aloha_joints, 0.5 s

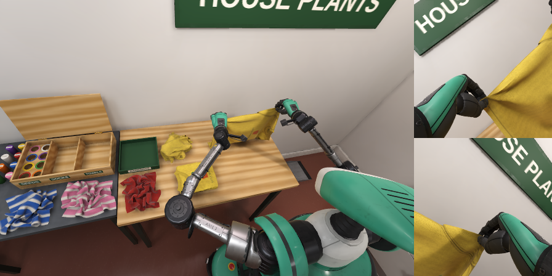R joints 63 33 -38 107 10 -72 45, 665 -157 313, 62 -3 -78, 78 -4 62, 0, tips 18 47 122, 19 60 127, 5 53 125, -12 50 122, -27 51 109. L joints 85 57 -74 106 28 -39 58, 665 170 265, 60 -15 -78, -76 20 -62, 0, tips 16 -45 122, 16 -60 126, 4 -54 124, -12 -50 122, -28 -53 109. Torso joints 232. Base. Camera 14 484 971, 60 -23 -76, -25 -96 10
[1.482, 1.002, -1.284, 1.847, 0.493, -0.683, 1.019, 0.00, 0.016, -0.045, 0.122, 0.016, -0.060, 0.126, 0.004, -0.054, 0.124, -0.012, -0.050, 0.122, -0.028, -0.053, 0.109, 1.105, 0.582, -0.667, 1.862, 0.171, -1.251, 0.793, 0.00, 0.018, 0.047, 0.122, 0.019, 0.060, 0.127, 0.005, 0.053, 0.125, -0.012, 0.050, 0.122, -0.027, 0.051, 0.109, 0.232, 0.000, 0.000, 0.000]

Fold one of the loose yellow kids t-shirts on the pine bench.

[1.459, 1.069, -1.305, 1.953, 0.563, -0.735, 0.992, 0.00, 0.020, -0.071, 0.108, 0.019, -0.038, 0.117, 0.005, -0.046, 0.120, -0.012, -0.050, 0.122, -0.028, -0.053, 0.109, 1.023, 0.638, -0.643, 1.983, 0.248, -1.338, 0.795, 0.00, 0.019, 0.072, 0.109, 0.020, 0.037, 0.117, 0.005, 0.045, 0.120, -0.012, 0.050, 0.122, -0.027, 0.051, 0.109, 0.232, 0.000, 0.000, 0.000]
